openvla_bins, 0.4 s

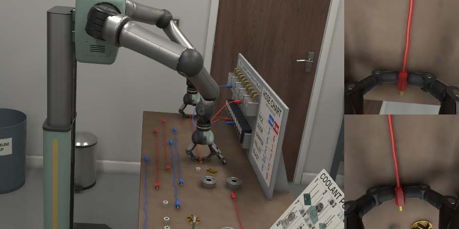R 122 198 1887, -5 94 33, 100 3 7, 8, tips 0 -17 127, 23 97 134, 0 9 127, -23 97 134. L 98 22 2363, -5 93 36, -100 -4 -5, 9, tips 0 16 127, 23 -97 133, 0 -11 129, -23 -97 134. Base. Camera 818, 9 -94 -34

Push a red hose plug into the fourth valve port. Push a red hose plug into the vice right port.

128 129 128 128 128 128 0 128 129 128 128 126 130 128 128 130 128 125 130 128 129 128 128 128 128 0 128 127 128 128 130 130 128 128 128 128 132 131 128 128 128
